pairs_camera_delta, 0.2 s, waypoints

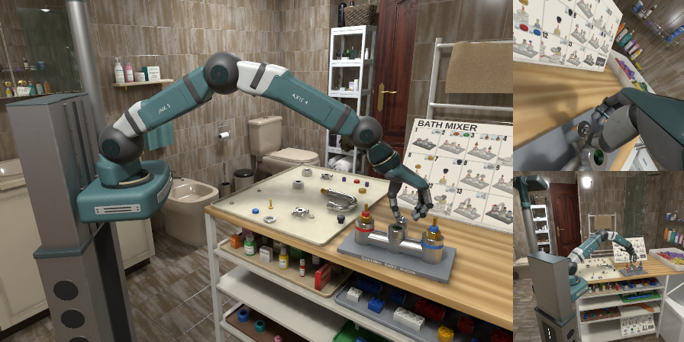R 373 106 857, 3 95 31, 98 2 -18, 28, tips 15 25 124, 24 68 125, 6 68 126. Base. Camera 1359, -4 -95 -31

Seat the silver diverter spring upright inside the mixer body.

position x=-3 y=-11 z=+2 rotation rx=+0.1 ry=-0.1 rz=+0.0 grip=+1 thumb thumb_x=+0 thumb_y=+1 thumb_z=+0 index index_x=-1 index_y=-1 index_z=+0 middle middle_x=+0 middle_y=-1 middle_z=-1 | base forward=+0 left=+0 turn_left=+0.0
